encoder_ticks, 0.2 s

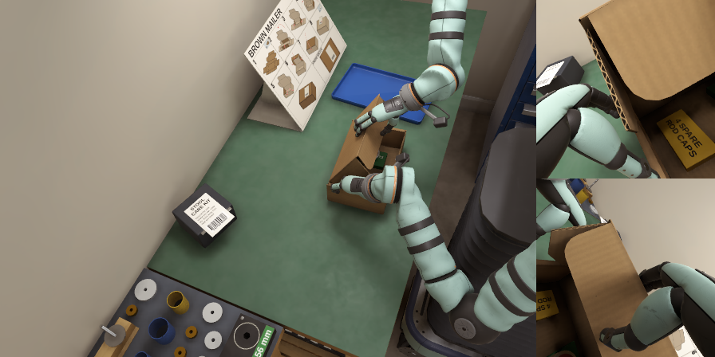R joints 110 35 -120 124 39 -68 134, 431 -13 169, 28 1 -96, 82 51 25, 49, tips 13 13 104, 15 79 105, 3 72 105. L joints 16 25 -26 120 45 -95 82, 432 112 86, 2 -35 -94, -100 -9 1, 76, tips 10 5 105, 17 -82 106, 3 -85 105. Torso joints 336. Base. Camera 273 698 996, 34 -49 -81, -90 -41 -13
3304,2451,683,3456,2491,1279,3576,49,13,13,104,15,79,105,3,72,105,2234,2330,1750,3409,2559,972,2979,76,10,5,105,17,-82,106,3,-85,105,336,0,0,2048

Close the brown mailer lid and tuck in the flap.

3302,2447,681,3453,2490,1288,3570,36,12,12,104,18,71,106,4,69,105,2236,2329,1752,3413,2563,964,2981,74,11,4,105,18,-84,105,3,-85,105,336,0,0,2048
